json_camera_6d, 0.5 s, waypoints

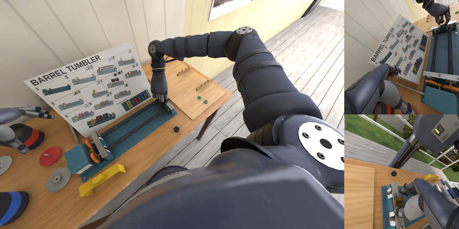R -42 -82 597, 0 52 85, 8 85 -52, 24, tips 15 24 125, 24 63 125, 7 62 125, -10 40 66, -22 39 59. L -434 57 371, 0 53 85, -8 85 -52, 96, tips 15 12 123, 21 -106 124, 4 -106 125, -13 -107 122, -28 -104 102. Base. Camera 1386, 0 -52 -85
{"right": {"position": [-0.042, -0.082, 0.597], "rotation": [0.997, -0.066, 0.042, 0.078, 0.850, -0.521], "gripper": 0.024, "thumb": [0.015, 0.024, 0.125], "index": [0.024, 0.063, 0.125], "middle": [0.007, 0.062, 0.125], "ring": [-0.010, 0.040, 0.066], "little": [-0.022, 0.039, 0.059]}, "left": {"position": [-0.434, 0.057, 0.371], "rotation": [0.997, 0.070, -0.044, -0.083, 0.848, -0.524], "gripper": 0.096, "thumb": [0.015, 0.012, 0.123], "index": [0.021, -0.106, 0.124], "middle": [0.004, -0.106, 0.125], "ring": [-0.013, -0.107, 0.122], "little": [-0.028, -0.104, 0.102]}, "base": [0.000, 0.000, 0.000]}

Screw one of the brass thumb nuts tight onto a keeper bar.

{"right": {"position": [-0.042, -0.083, 0.598], "rotation": [0.649, 0.650, -0.395, -0.761, 0.553, -0.339], "gripper": 0.004, "thumb": [0.018, 0.054, 0.114], "index": [0.022, 0.048, 0.121], "middle": [0.006, 0.049, 0.119], "ring": [-0.010, 0.040, 0.063], "little": [-0.021, 0.039, 0.057]}, "left": {"position": [-0.434, 0.057, 0.371], "rotation": [0.997, 0.070, -0.044, -0.083, 0.848, -0.524], "gripper": 0.096, "thumb": [0.015, 0.012, 0.123], "index": [0.021, -0.106, 0.124], "middle": [0.004, -0.106, 0.125], "ring": [-0.013, -0.107, 0.122], "little": [-0.028, -0.104, 0.102]}, "base": [0.000, 0.000, 0.000]}
